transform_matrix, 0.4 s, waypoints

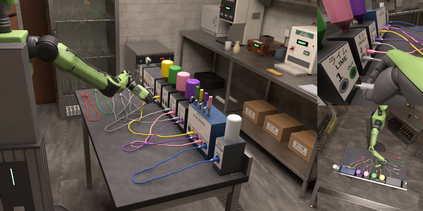R 311 -696 81, 16 -66 -73, -96 -26 3, 3, tips 15 34 124, 16 60 125, 7 44 63, -10 42 57. Base. Camera -1354 -420 845, 89 -17 -42, -17 -99 4
matrix: 0.210 -0.965 0.160 0.311 -0.701 -0.262 -0.663 -0.696 0.681 0.027 -0.732 0.081; gripper: 0.003; thumb: 0.015 0.034 0.124; index: 0.016 0.060 0.125; middle: 0.007 0.044 0.063; ring: -0.010 0.042 0.057
base: 0.000 0.000 0.000

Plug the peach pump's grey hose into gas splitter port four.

matrix: 0.215 -0.923 0.320 0.357 -0.646 -0.380 -0.662 -0.642 0.732 -0.065 -0.678 0.128; gripper: 0.000; thumb: 0.018 0.052 0.118; index: 0.019 0.043 0.119; middle: 0.007 0.045 0.063; ring: -0.011 0.043 0.056
